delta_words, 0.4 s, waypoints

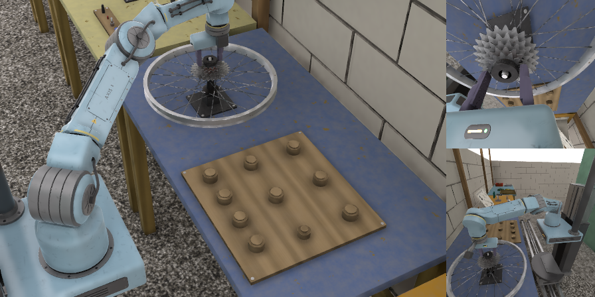R -22 985 1480, 0 100 3, 91 -1 41, 53. Base. Camera 1949, 0 67 74, 100 1 0

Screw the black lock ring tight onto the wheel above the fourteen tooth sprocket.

R left 17 away 14 ccw 51 B500500500
